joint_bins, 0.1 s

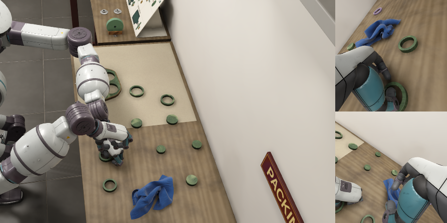R joints 37 89 31 105 88 -85 14, 621 -595 239, 0 0 -100, 100 0 0, 16, tips 24 32 133, 26 84 135, 8 54 93. L joints 128 -15 -91 77 69 -63 45, 623 -486 3, -3 4 -100, -60 80 5, 11, tips 24 -36 133, 26 -80 135, 8 -54 93. Torso joints 267. Base. Camera 490 -1455 1456, 23 62 -75, 97 -24 10

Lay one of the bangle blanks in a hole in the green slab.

128 128 128 128 128 128 128 35 128 128 128 128 128 128 128 128 128 128 128 128 128 128 128 128 16 128 128 128 128 129 128 128 128 128 128 128 128 128
